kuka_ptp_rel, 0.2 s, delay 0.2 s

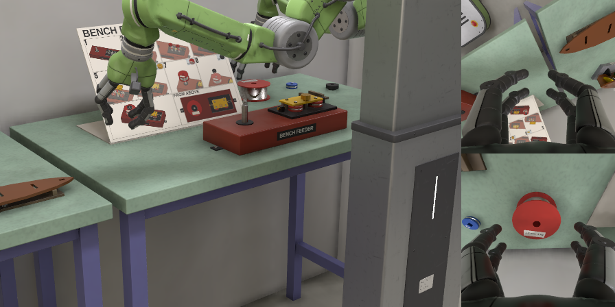R joints 0 10 39 56 147 105 58, 642 -193 88, 31 0 -95, 1 100 0, 118, tips 18 -67 146, 18 67 147, -18 67 146, -18 -67 147. L joints 78 -50 79 84 155 132 -56, 243 480 157, 41 4 -91, 42 88 22, 30, tips 18 23 146, 18 -23 146, -18 -23 147, -18 23 147. Torso joints 800. Base. Camera -1003 1163 569, 75 -58 -33, -61 -79 0

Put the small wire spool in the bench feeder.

R: PTP_REL {A1 -0.33, A2 0.21, A3 -0.60, A4 0.00, A5 -0.70, A6 -0.43, A7 3.00}
R: GRIP(118.4)
L: GRIP(30.0)
